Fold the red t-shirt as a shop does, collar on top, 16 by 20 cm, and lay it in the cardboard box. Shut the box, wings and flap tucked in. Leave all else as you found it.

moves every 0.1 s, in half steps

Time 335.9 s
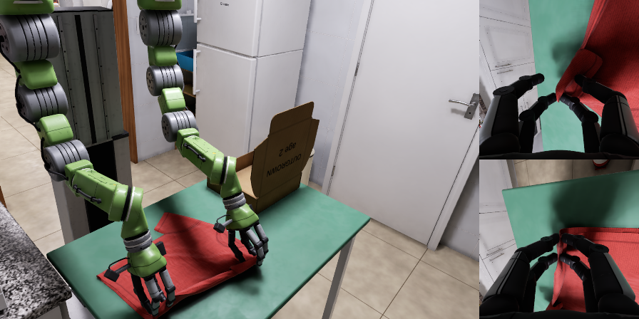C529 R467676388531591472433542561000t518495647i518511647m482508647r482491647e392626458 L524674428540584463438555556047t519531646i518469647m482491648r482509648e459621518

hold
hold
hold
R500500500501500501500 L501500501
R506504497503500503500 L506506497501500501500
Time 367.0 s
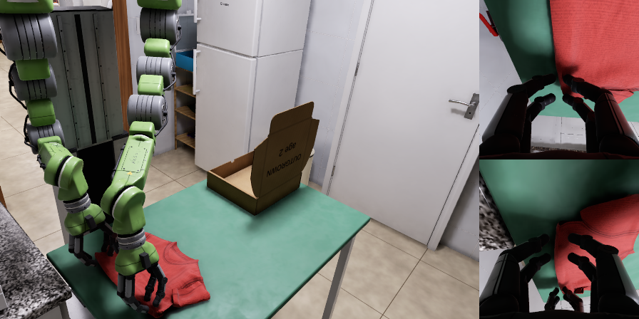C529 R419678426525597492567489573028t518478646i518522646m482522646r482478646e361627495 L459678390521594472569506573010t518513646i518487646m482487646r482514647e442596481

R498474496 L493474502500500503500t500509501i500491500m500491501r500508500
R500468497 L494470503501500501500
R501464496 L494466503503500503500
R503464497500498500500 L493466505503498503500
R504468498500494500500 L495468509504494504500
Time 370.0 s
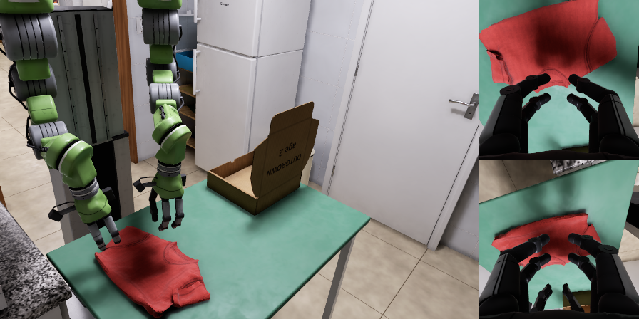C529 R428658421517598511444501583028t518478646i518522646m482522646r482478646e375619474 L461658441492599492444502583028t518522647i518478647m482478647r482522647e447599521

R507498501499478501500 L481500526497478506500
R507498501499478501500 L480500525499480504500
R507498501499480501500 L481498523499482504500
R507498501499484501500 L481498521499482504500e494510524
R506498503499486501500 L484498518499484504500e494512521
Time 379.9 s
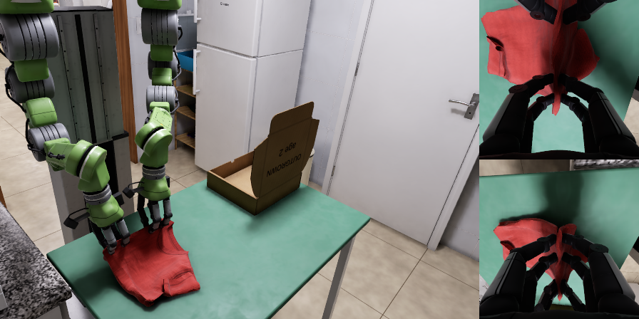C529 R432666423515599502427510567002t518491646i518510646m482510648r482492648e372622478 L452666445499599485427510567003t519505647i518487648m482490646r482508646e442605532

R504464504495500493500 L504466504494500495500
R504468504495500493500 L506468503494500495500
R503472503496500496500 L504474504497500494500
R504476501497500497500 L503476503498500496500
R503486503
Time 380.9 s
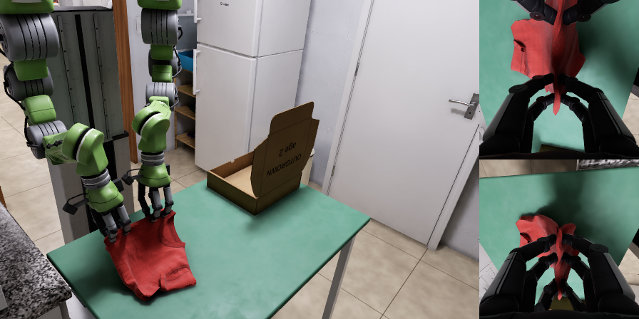C529 R433656424520598498428516567002t518491646i518509646m482510648r482491648e372621478 L453656445505598481427517567002t519505647i518487648m482490646r482507646e441603534

hold
hold
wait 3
R500488503499500499500 L500490503497500497500
R500478503497500497500 L502480504496500496500e499504507
R502474504496500496500e500496500 L502474504496500496500e499508507
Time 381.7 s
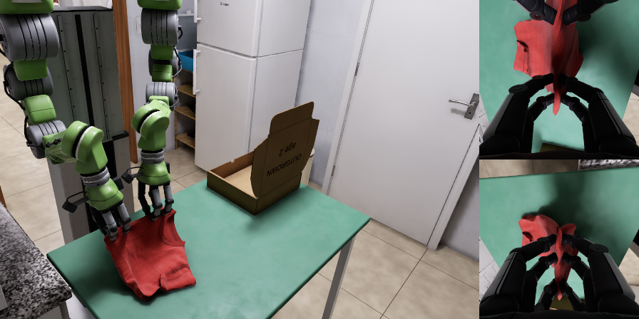C529 R434654423522598497428518567002t518491646i518509646m482510648r482491648e371621478 L454654445506598479428519566002t519505647i518487648m482490646r482507646e441603535

R502472504494500495500e496492504 L502472504496500496500e499506507
R503468506494500495500 L504468504494500495500e498500509
R503466506494500495500 L504466504494500495500r500478488e499498510
R505464507494500492500 L505464507493500493500e498502509
R506462505494500492500 L505462507494500492500
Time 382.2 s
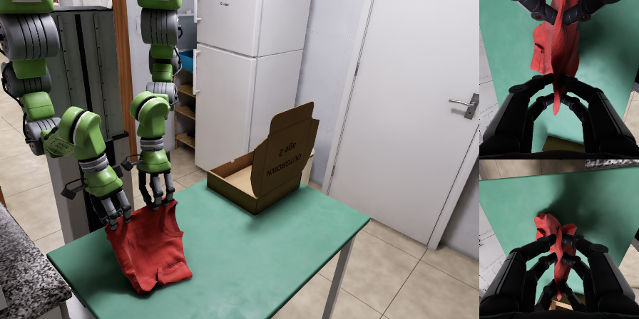C529 R435646424527596492429526566002t518491646i518509646m482510648r482491648e370619480 L455646446510596474429526565002t519505647i518487648m482490646r482507646e441604537

R506460508493500493500 L507462507494500492500
R506460508493500493500 L509460508493500493500
R507460510494500492500 L507460510493500493500
R507458510494500492500 L507458510493500493500
R507456510491500492500 L510456510493500490500
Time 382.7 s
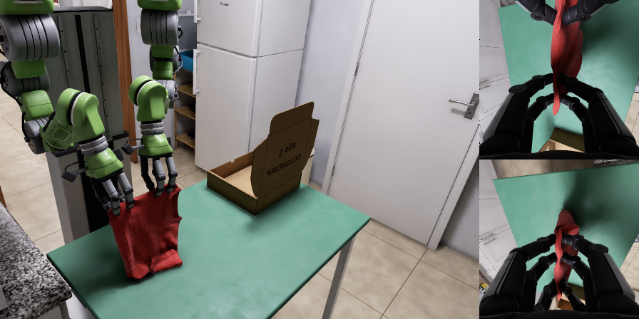C529 R437635426534593486431534564002t518491646i518509646m482509648r482491648e370618480 L457636448517593468431534564002t519505647i518486648m482490647r482507646e440602540

R509456511491500492500 L510458512493500490500
R509458511493500490500 L509458511491500492500
R510458512493500490500 L509456511491500492500
R510458512491500492500 L510458512493500490500
R512458514491500492500 L512458514493500490500
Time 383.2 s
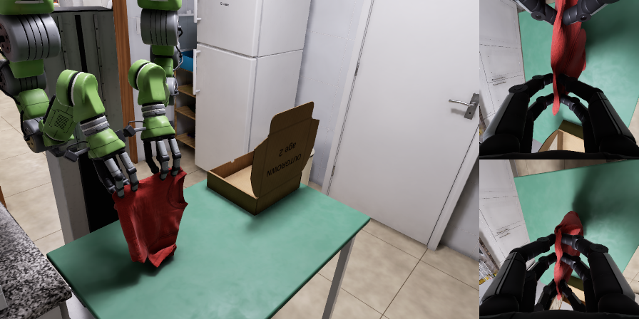C529 R440624428541589479434545561002t518491646i518509646m482509648r482491648e369617480 L460624450524589461434545561002t519505647i518486648m482490647r482507646e440601544

R512458514493500490500 L512458517493498490500
R513458515493500490500 L512460517493498490500
R512460517491500492500 L513462515493500490500
R513462518491498492500 L515462516493500490500
R513464518493498490500 L516462518491500492500
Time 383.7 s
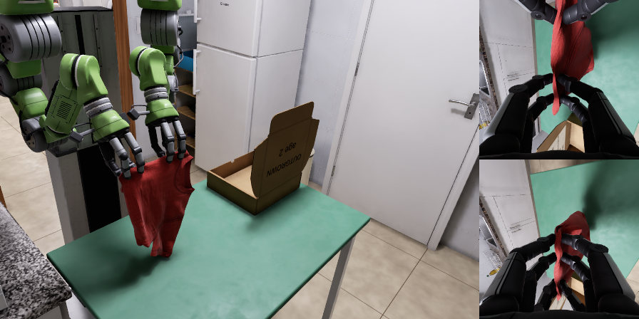C529 R444613432547584472438554557002t518490646i518509646m482509647r482491648e370616479 L464613454531583455438554557002t519504647i518486648m482490647r482507646e439600548

R515464516494500492500 L515464519493500493500
R515466516494500492500 L513466518494500492500
R513466518494500492500 L515468516494500492500
R513470518493500493500 L515470516493498493500
R513472518493500493500r500529484 L512472517493498493500
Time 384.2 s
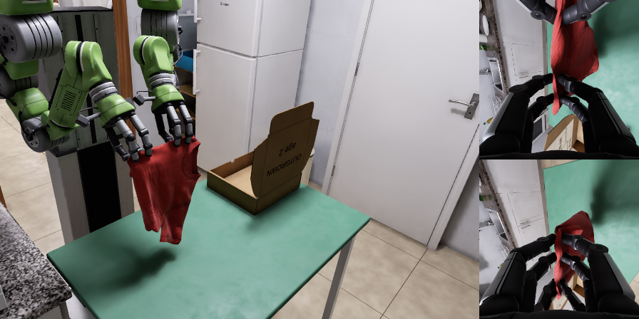C529 R448604436553578467442562553002t518490646i518509646m482509647r482491649e371615478 L469605458537578449442562553002t519504647i518486648m482490647r482507646e439600552

R513474515495500493500 L512474517495500493500
R512476514495500493500 L510476515495500493500
R509480514494500495500 L510478512497500494500
R506482511496500496500m500474486 L509482511496500496500
R505488507
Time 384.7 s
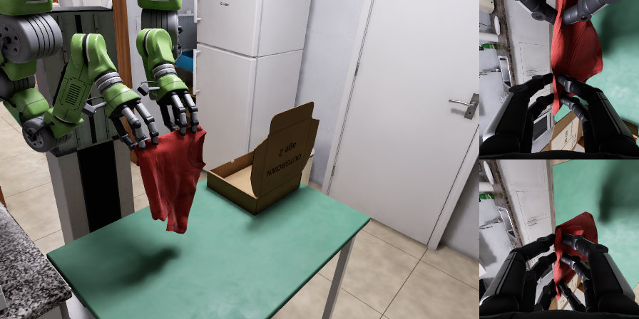C529 R451599439557574464445567551002t518490646i518509646m482509647r482491649e373614477 L472598461540574446445567550002t519504647i518486648m482490647r482507646e439601554

hold
hold
L499498501
hold
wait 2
R499500499
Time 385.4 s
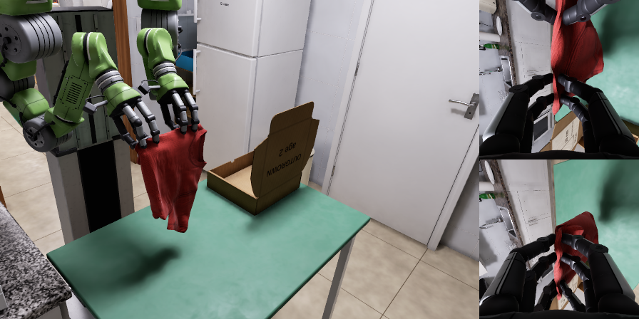C529 R452598439557574464446567550002t518490646i518509646m482509647r482491649e373614477 L472598461541573446445567550002t519504647i518486648m482490647r482507646e439601555

hold
hold
hold
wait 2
B499504500
B497511500
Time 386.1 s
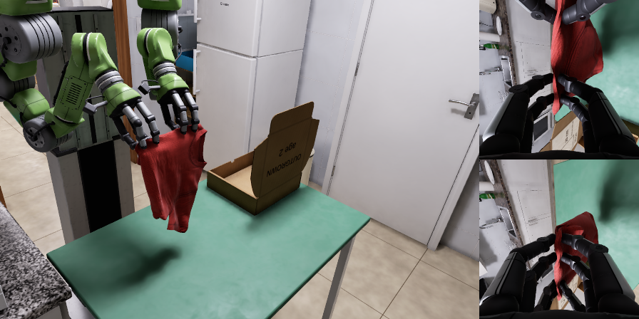C529 R452598439557574464446567551002t518490646i518509646m482509647r482491649e373614477 L472598462541574446445567550002t519504647i518486648m482490647r482507646e439601555

L502500504 B496520500
B494528500
B492536500
B490543500
B489549500
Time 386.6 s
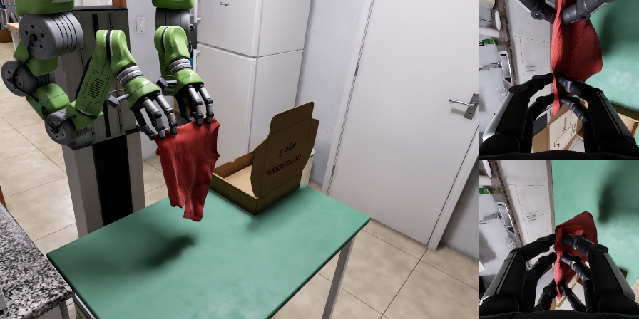C529 R461598456557574464446567550002t518490646i518509646m482509647r482491649e382614491 L482598478541573446445567550002t519504647i518486648m482490647r482507646e447601569

B488553500
B487557500
B486561500
R500498503 B486563500
B486564500
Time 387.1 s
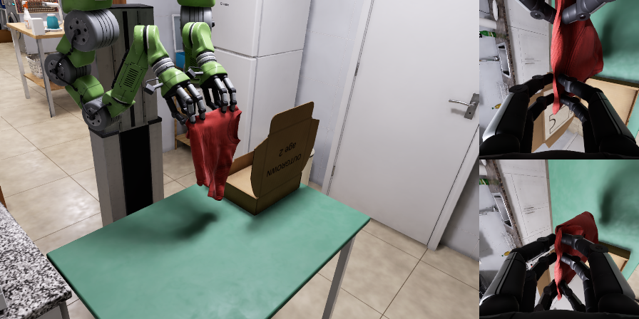C529 R477598484557574464446567551002t518490646i518509646m482509647r482491649e397614519 L498598506541573446445567550002t519504647i518486648m482490647r482507646e463601597

B485564500
B485564500
B486562500
B487558500
B488554500
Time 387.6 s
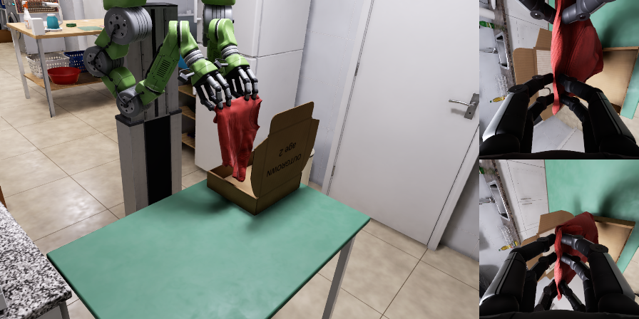C529 R493598511557574464446567550002t518490646i518509646m482509647r482491649e414614549 L513598534541573445445567550002t519504647i518486648m482490647r482507646e480601626

B489549500
B490543500
B492536500
B494529500
B495521500
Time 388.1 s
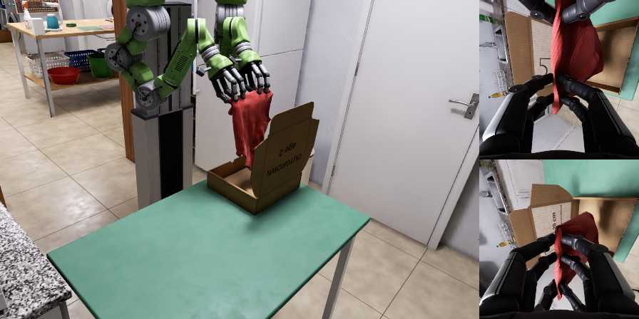C529 R505598532557574463446567550002t518490646i518509646m482509647r482491649e425614568 L525598554541573445445567550002t519504647i518486648m482490647r482507646e491601646

B497512500
B499505500
hold
hold
hold
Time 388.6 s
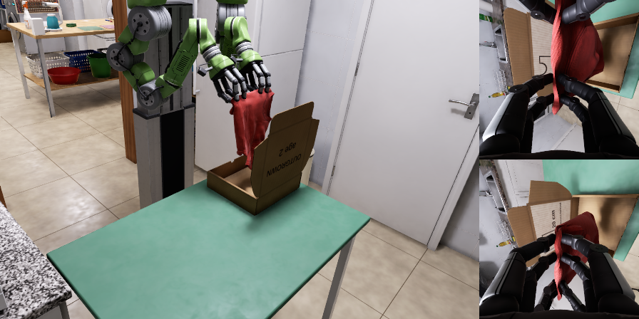C529 R505598533557574464446567551002t518490646i518509646m482509647r482491649e427614571 L525598555541573446445567550002t519504647i518486648m482490647r482507646e492601648

hold
hold
hold
hold
hold
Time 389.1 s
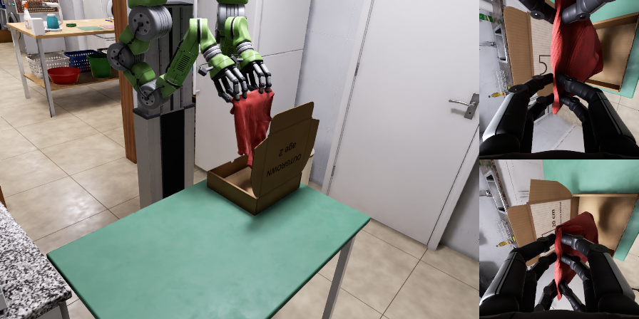C529 R506598533557574464446567550002t518490646i518509646m482509647r482491649e427614571 L526598556541573446445567550002t519504647i518486648m482490647r482507646e492601649

hold
hold
hold
R499506501501500501500 L499506501501500501500
R499512501503500503500 L499512501503500503500e500506494
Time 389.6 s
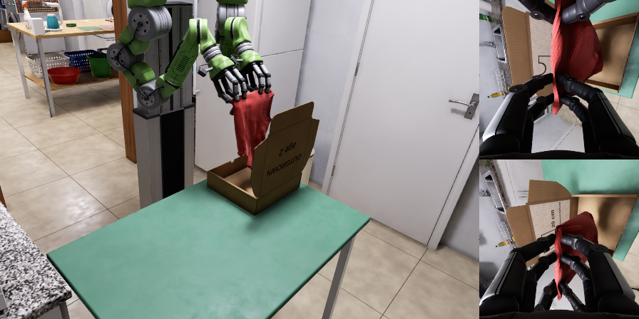C529 R505599533557574464445566551002t518490646i518509646m482509647r482491649e427614571 L526599555540574446445566551002t519504647i518486648m482490647r482507646e492601649

R499516501503500503500 L500516500503500503500e501510493
R499518499503500503500 L499518499503500503500
R499520499503500506500 L499518499503500506500
R497520500503500506500 L497520500505500507500
R497522500504500504500 L497522500504500504500
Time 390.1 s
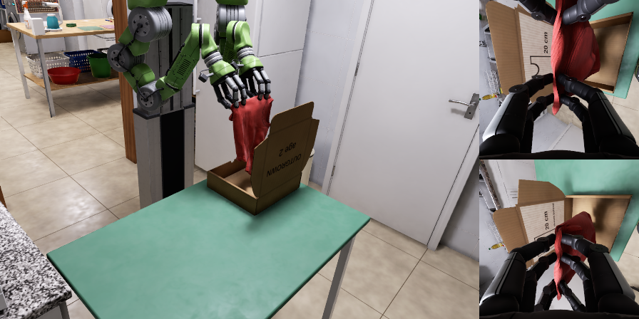C529 R505604533554577466443563553002t518490646i518509646m482509647r482491649e427615571 L525604555537577449442563553002t519504647i518486648m482490647r482507646e492602648

R497522500506500505500 L499524501504500504500
R499524501506500505500 L500524500506500505500
R500526500506500505500 L500524500505500507500
R499526499505500507500 L499526499505500507500
R499526499505500507500 L499528499506500505500
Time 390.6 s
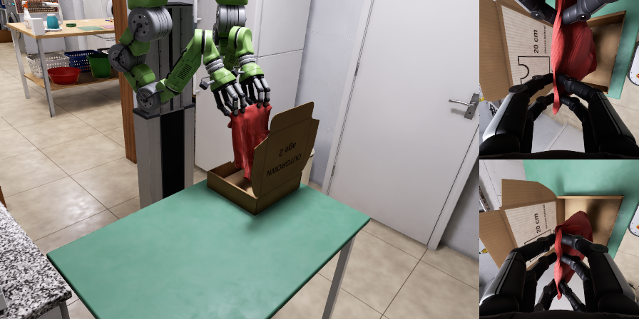C529 R505611533549582471439556556002t518490646i518509646m482509647r482491648e426616571 L525612555533582453439556556002t519504647i518486648m482490647r482507646e492602648

R500528500506500505500 L500528500506500505500
R500530500506500505500 L499528501506500505500
R500530500505500507500 L500530500506500505500
R500532500505500507500 L501532499505500507500
R501534499506500505500 L503532497506500508500
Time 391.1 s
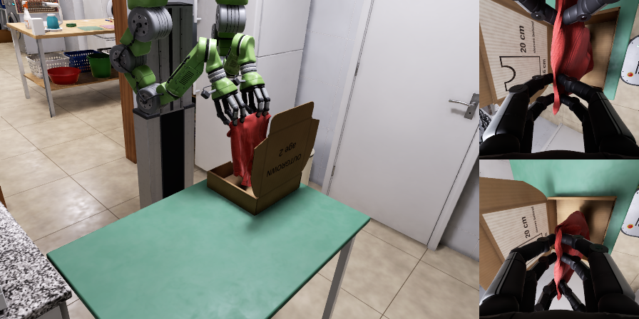C529 R505620532544586475436550559002t518490646i518509646m482509647r482491648e426618571 L525620554528586457436550558002t519504647i518486648m482490647r482507646e492603647

R504532496506500505500 L503532497506500508500
R505534494507500507500 L506534497506500505500
R507532495507500507500 L507534495506500505500
R505530494506500505500 L508530494506500505500
R505528494505500507500 L507528493505500507500
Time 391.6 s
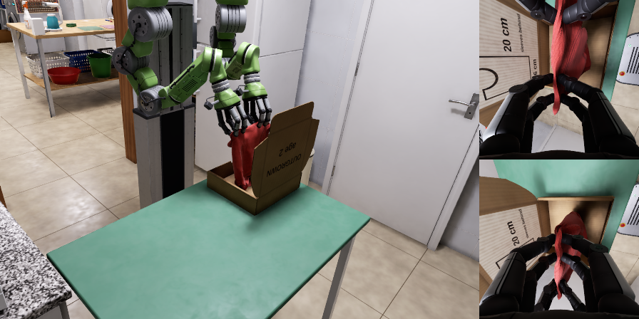C529 R507629531539590481434542562002t518490646i518509646m482509647r482491648e428619570 L527629553523590463433542561002t519504647i518486648m482490647r482507646e493604644

R510526493 L507526493
R511526491 L511524491
R514524488 L514522488
R516522485 L516522485
R519520482 L521522484
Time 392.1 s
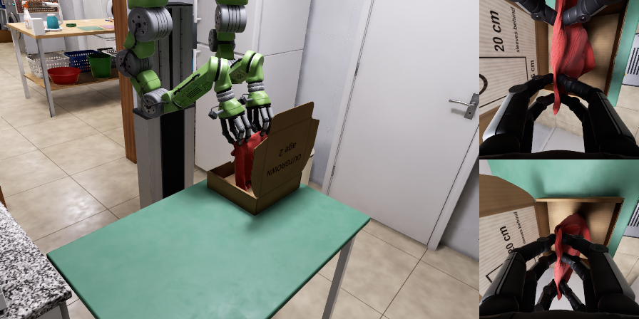C529 R511636527538591481433541562002t518491646i518509646m482509647r482491648e430622569 L531636549521591463433541562002t519504647i518486648m482490647r482507646e494605641

R520520481 L523520481500500500500
R522518479 L522518479
R522518479 L522518479
R522516479 L522516482
R520516481 L519516482
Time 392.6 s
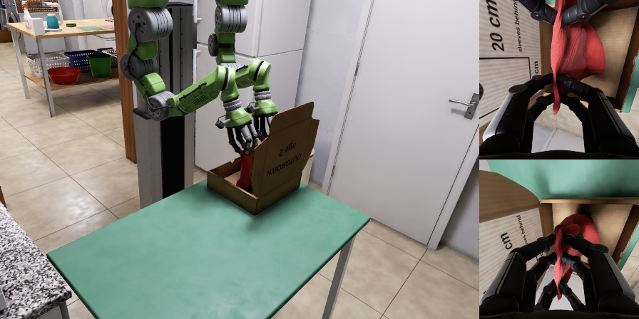C529 R517641522538591481433541562002t518491646i518509646m482509647r482491648e435623566 L537641544521591464433540562002t519504647i518486648m482490647r482507646e496607635

R518516484 L519516482
R518516484 L518516484499500499500
R518516484500500497500 L518516484
R518516484 L518516484
R518514484499500499500 L518514487499500499500
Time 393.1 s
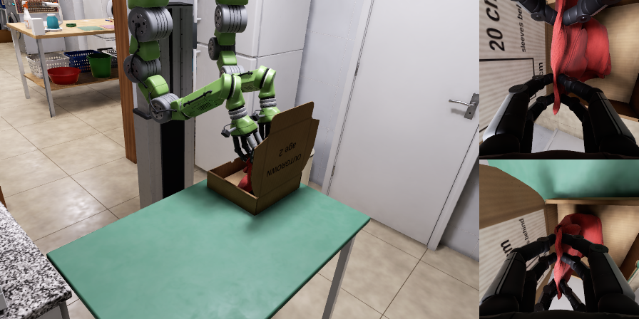C529 R523646516538590481433541562002t518491646i518509646m482509647r482491648e439624564 L543646538522590463433541561002t519504647i518486648m482490647r482507646e499608630

R516514485 L518514487497500497500
R515512487497500497500 L516512485
R515510487 L515512487
R514512485 L515510487
R514512485 L515510487499500499500
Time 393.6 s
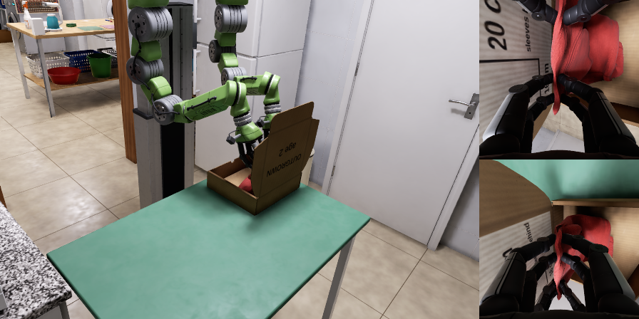C529 R527650512539590480434543561002t518490646i518509646m482509647r482491648e442624562 L547650534523590462433542561002t519504647i518486648m482490647r482507646e501609627

R514510488499500499500 L514510488
R514508488 L514508488499500499500
R512506490 L512508490
R510508490 L511508491499500499500
R510506493499500499500 L510506493
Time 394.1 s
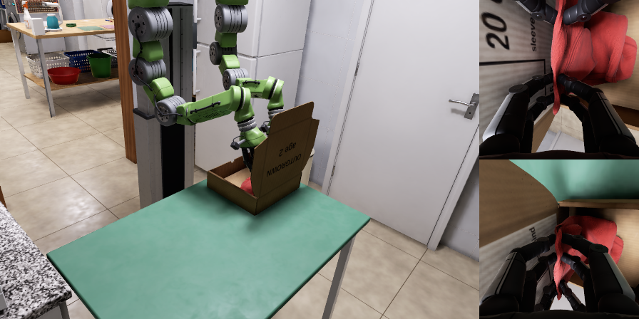C529 R531652509540590480434543561002t518490646i518509646m482509647r482491648e445624560 L551652531523589462434544561002t519504647i518486648m482490647r482507646e503610623

R508506494 L508506494
R504502496
hold
R499498501 L499500501
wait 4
L499498501
hold
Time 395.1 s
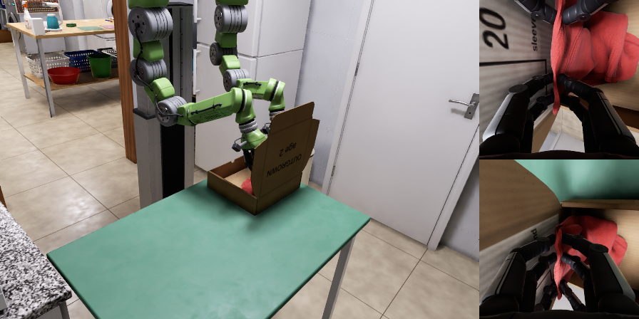C529 R532653508540589479434544561002t518490646i518509646m482509647r482491648e446624559 L552653530524589461434544561002t519504647i518486648m482490647r482507646e504610622

Re499490501 Le500492500
R501494499499500499500 L501494499499500499500
R505488494497500497500 L507488495497500497500
R508486494497500494500 L508486494496500496500
R508484494497500494500 L507484493496500496500
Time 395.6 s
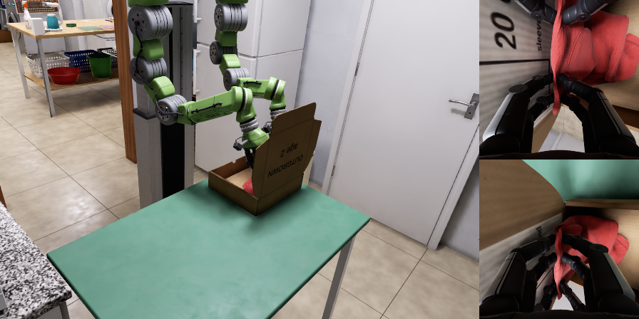C529 R533651507542588478435546560002t518490646i518509646m482509647r482491648e446623559 L553651529525588460434546560002t519504647i518486648m482490647r482507646e504609622

R504488496494500495500 L505488494495500493500
R503492497494500495500 L503492497495500493500
R499498501 L499498501
R495504506 L496504504
R490512510 L492512509
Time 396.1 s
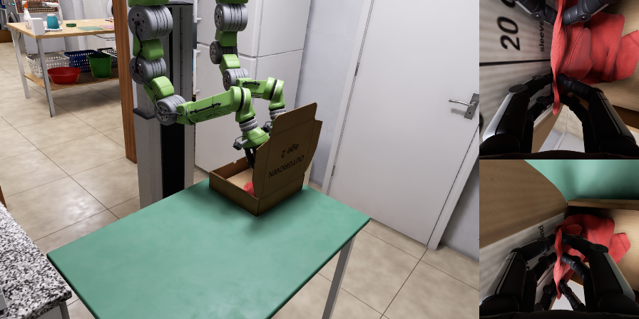C529 R534651506544586476436550559002t518490646i518509646m482509647r482491648e445624560 L554651528528586458436550559002t519504647i518486648m482490647r482507646e503609623

R489518512 L488518513501500501500
R486518512501500501500 L486518515
R485518513 L486516515
R485516513501500501500 L486516512501500501500
R486516515503500503500 L486516512502500504500
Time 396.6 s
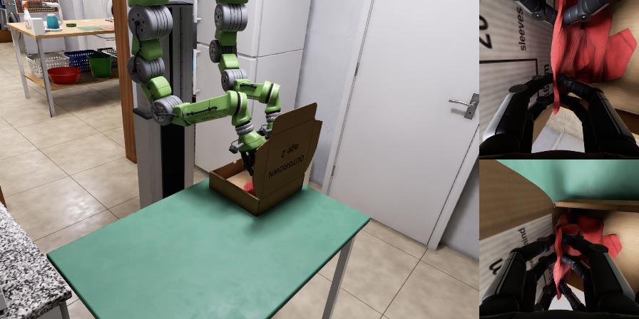C529 R531655509544587476436549559002t518490646i518509646m482509647r482491648e441625562 L551655531527587459436549559002t519504647i518486648m482490647r482507646e501611626

R488514513 L485516513
R486514512501500501500 L486514515501500501500
R485514513501500501500 L488514513501500501500
R485514513501500501500 L485514513503500503500
R485512513501500501500 L485512513
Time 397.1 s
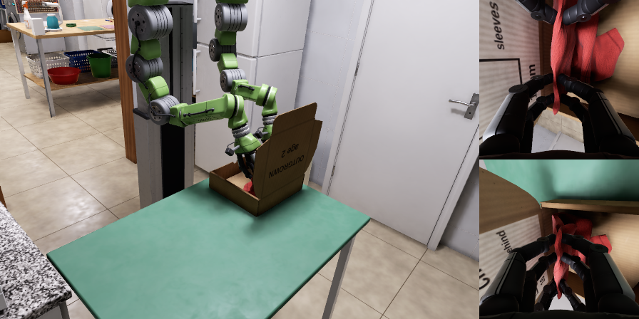C529 R527660512542588478435546560002t518490646i518509646m482509647r482491648e438626564 L547660534525588460434546560002t519504647i518486648m482490647r482507646e500612629

R486512512503500503500 L485512513501500501500
R488512513 L488512513501500501500
R488512513 L488512513501500501500
R486510512501500501500 L486510512501500501500
R486510512 L486508512501500501500
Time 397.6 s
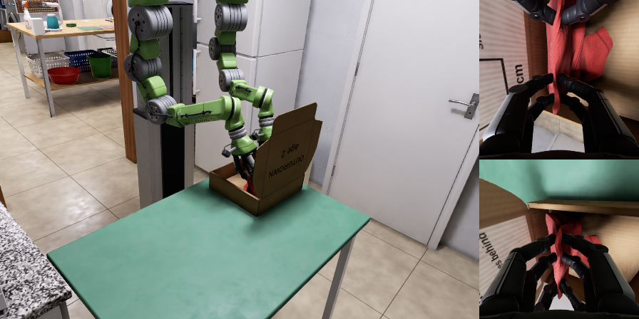C529 R524663515541589480434544561002t518490646i518509646m482509647r482491648e434627566 L544663537524589462434544561002t519504647i518486648m482490647r482507646e498613632

R486508512500500503500 L488506510501500501500
R488508510 L489506512
R492506509501500501500 L490508510501500501500
R492504509 L492506509
R493502507 L493502505
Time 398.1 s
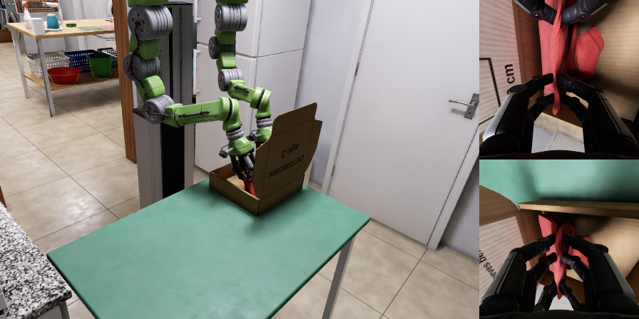C529 R521665518539590480434543561002t518491646i518509646m482509647r482491648e432627568 L541665539523590463434543561002t519504647i518486648m482490647r482507646e497613634

hold
hold
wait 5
R497502503501500501500 L496502504500500503500
R495506506 L493506507
R490510507503500503500 L492510509503500503500
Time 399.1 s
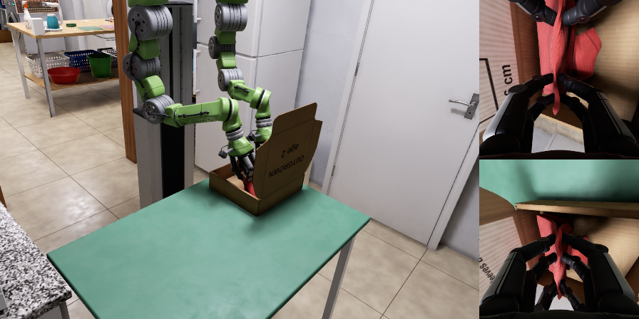C529 R521666518539590481433542562002t518491646i518509646m482509647r482491648e432627568 L541666540522590463433542561002t519504647i518486648m482490647r482507646e497613635

R488512510 L489512509503500503500
R488512510503500503500 L488512510503500503500
R488512510503500506500 L488514513503500503500
R488514510503500506500 L488514513504500504500
R489514512503498503500 L488514513503500506500
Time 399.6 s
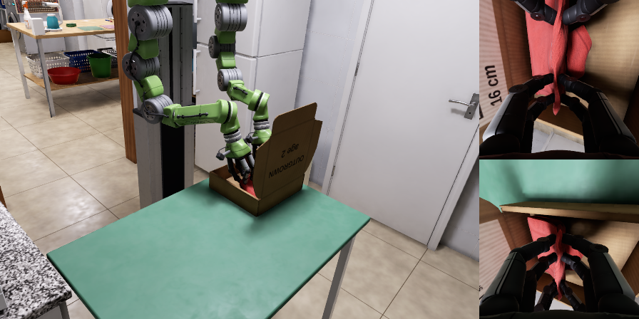C529 R518669520536592483432538563002t518491646i518509646m482509647r482491648e430628569 L538669542520592465432539563002t519504647i518486648m482490647r482507646e496613636

R488514513504498504500 L488514513503500506500
R485514513504500504500 L486514515504500504500
R485514513506500505500 L485514513506500505500
R485512513506500508500 L485512513506500508500
R486510512506500508500 L486512512506500508500
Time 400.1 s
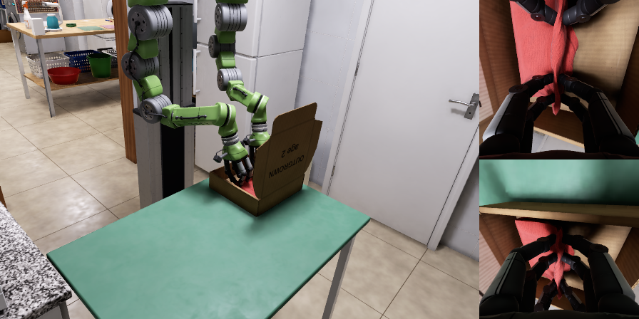C529 R514673524531594488430532564002t518491646i518509646m482509648r482491648e429628570 L534673546514594469430532564002t519505647i518486648m482490646r482507646e496613636

R489512512507500507500 L488512513507500507500
R488512510507500507500 L489510512507500507500
R488510510506500508500 L488508510506500508500
R488508510505500507500 L489508509505500507500
R490508510506500505500 L490508510506500505500
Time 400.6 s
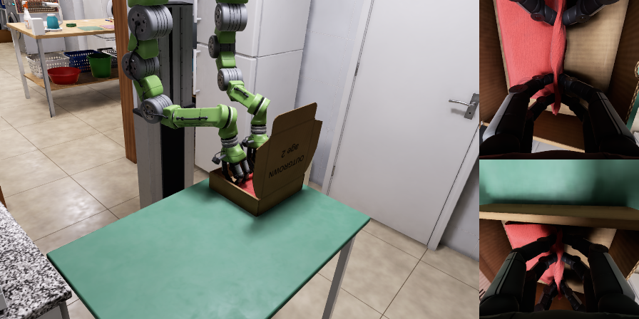C529 R511676526525596493428524566002t518491646i518509646m482509648r482491648e430628569 L531676548509596475428524566002t519505647i518486648m482490646r482507646e496613636

R490506510506500505500 L490506510506500505500
R493504507504500504500 L493504507504500504500
R496502504 L496504504
L497502503
R497500503
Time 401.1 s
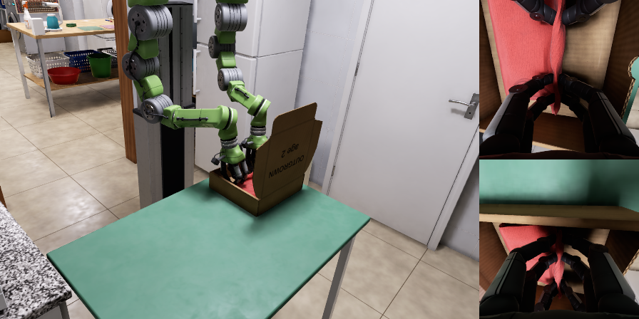C529 R510678528523597496428519566002t518491646i518509646m482509648r482491648e430627569 L530678550506597478428519566002t519505647i518487648m482490646r482507646e497613635

hold
L499498501
hold
hold
R497500500501500501500 L497500503501500501500
R494502503503500506500 L496502504504500504500
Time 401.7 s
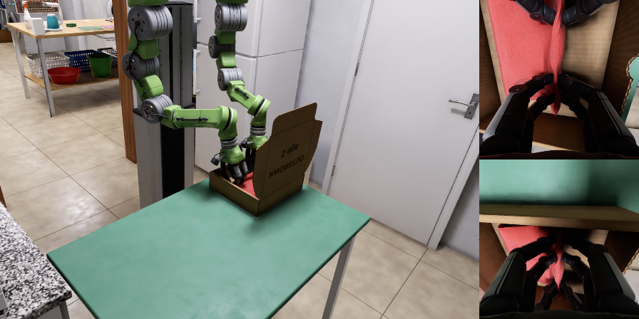C529 R509678528522598497428518566002t518491646i518509646m482509648r482491648e430627569 L529678550505598479428518567002t519505647i518487648m482490646r482507646e497613635

R495504506505500507500 L496504504505500507500
R495506506505500507500 L495506506505500507500
R495506506506500505500 L493506507506500505500
R495504506506500505500 L495504506506500505500
R493504505506500505500 L495504506506500505500
